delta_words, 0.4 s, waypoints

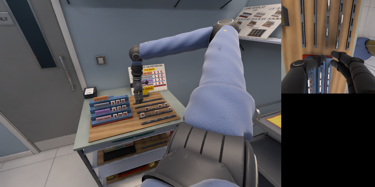R -26 508 664, -1 100 -2, 30 -2 -95, 14, tips 0 -19 176, 15 18 178, -15 18 178. Base. Head -51 33. Camera 1515, 0 56 83, 100 0 0

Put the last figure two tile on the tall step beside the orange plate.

R right 150 down 62 near 11 tipaway 2 open 1t500500500i500500500m500500500 B500500500
